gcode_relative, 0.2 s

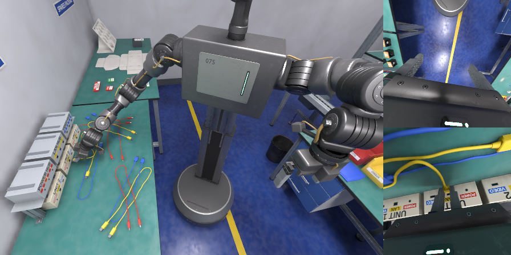R 419 -692 35, 36 -55 -76, 84 55 0, 14. L 402 292 452, 0 0 -100, -48 88 0, 110. Camera 735 75 883, -67 -21 -71, -35 93 5

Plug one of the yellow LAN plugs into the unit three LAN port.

T1 G91 G1 X0.2 Y-1.6 Z0.9 A0.0 B0.0 C0.0 S0.0
